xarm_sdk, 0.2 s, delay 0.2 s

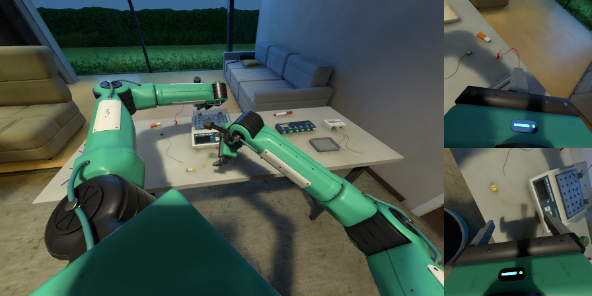R 417 361 123, 6 61 -79, 71 53 47, 110. L 570 672 152, 1 84 -54, 99 8 14, 0. Camera 116 60 515, 54 50 -67, 68 -74 0
right.set_servo_cartesian([416.5, 361.0, 123.1, 149.6, -23.2, 140.2])
right.set_gripper_position(850)
left.set_servo_cartesian([570.3, 671.7, 151.8, 165.8, -56.4, 106.3])
left.set_gripper_position(0)

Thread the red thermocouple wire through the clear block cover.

right.set_servo_cartesian([416.7, 361.0, 122.9, 149.5, -23.3, 140.2])
left.set_servo_cartesian([577.2, 667.7, 141.4, 166.6, -55.1, 94.9])
